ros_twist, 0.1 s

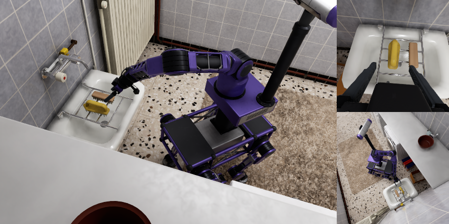R 529 -341 734, 43 -42 -80, -71 -71 -1, 80. Camera 781 666 1825, -34 -54 -77, -88 47 6

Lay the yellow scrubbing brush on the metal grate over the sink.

twist: {linear: {x: -0.024, y: 0.015, z: 0.015}, angular: {x: 0.02, y: -0.02, z: -0.03}}
gripper: {position: 0.080}
